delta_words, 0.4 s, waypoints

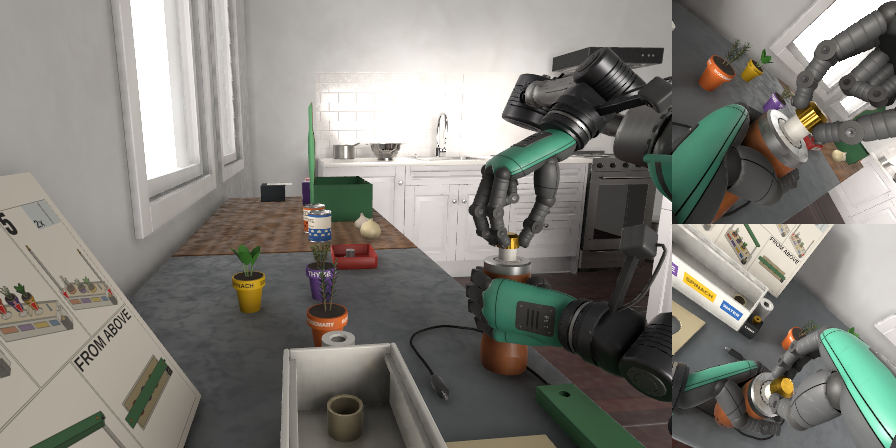R 217 125 527, -7 100 -1, -99 -7 -12, 17, tips 14 31 123, 23 61 124, 7 66 125, -10 43 56, -22 42 50. L 220 193 573, 13 5 99, 99 0 -13, 9, tips 16 -33 122, 22 -61 123, 4 -53 123, -12 -59 122, -26 -61 108. Base. Camera 299, 0 20 98, 100 1 0

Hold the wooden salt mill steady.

R left 1 away 1 tipaway 0 open 1t500499500i500501500m500501500r500500500l501500500 L left 1 tipaway 0 open 2t500501500i500498500m500498500r500498500l500499500 B500500500
